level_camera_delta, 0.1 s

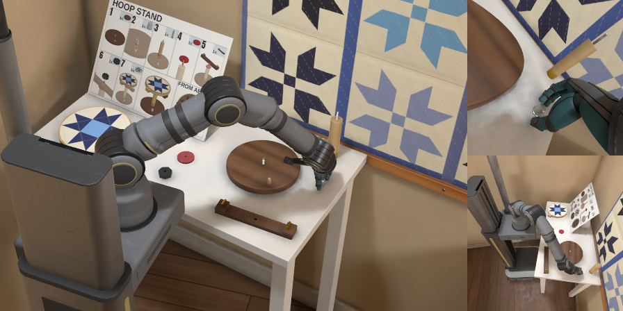R 252 1410 1497, 0 100 0, 43 0 90, 31, tips 12 18 105, 20 61 105, 5 61 105. Base. Camera 1425, 1 66 75, 100 -1 0

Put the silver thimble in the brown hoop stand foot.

R500502501500500500501t500500499i499500500m500500500
